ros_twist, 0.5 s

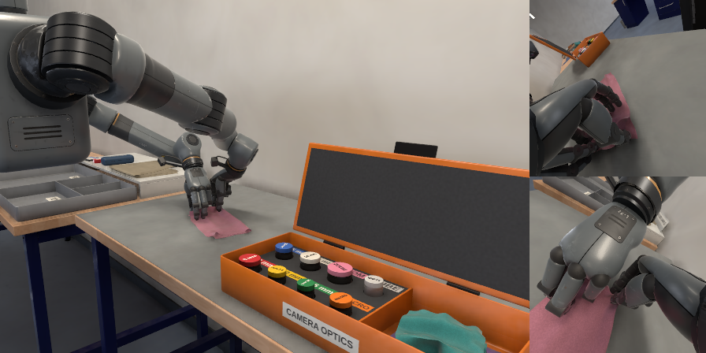R 606 151 26, -14 4 -99, 24 97 0, 0, tips 15 39 125, 24 53 126, 6 53 125, -14 43 56. L 531 157 20, 0 -6 -100, 30 95 -5, 49, tips 17 -14 124, 27 -80 125, 6 -79 124, -13 -40 67. Camera -159 -885 397, 67 71 -21, 73 -68 0

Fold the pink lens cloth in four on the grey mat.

right_twist: {linear: {x: 0.000, y: 0.000, z: 0.000}, angular: {x: 0.00, y: 0.00, z: 0.00}}
right_gripper: {position: 0.000}
right_thumb: {thumb_x: 0.000, thumb_y: 0.000, thumb_z: 0.000}
right_index: {index_x: 0.000, index_y: 0.000, index_z: 0.000}
right_middle: {middle_x: 0.000, middle_y: 0.000, middle_z: 0.000}
right_ring: {ring_x: 0.000, ring_y: 0.000, ring_z: 0.000}
left_twist: {linear: {x: -0.001, y: -0.002, z: -0.007}, angular: {x: 0.00, y: 0.00, z: 0.00}}
left_gripper: {position: 0.043}
left_thumb: {thumb_x: 0.000, thumb_y: -0.011, thumb_z: 0.000}
left_index: {index_x: 0.000, index_y: 0.008, index_z: 0.000}
left_middle: {middle_x: 0.000, middle_y: 0.010, middle_z: 0.000}
left_ring: {ring_x: 0.000, ring_y: 0.000, ring_z: 0.000}
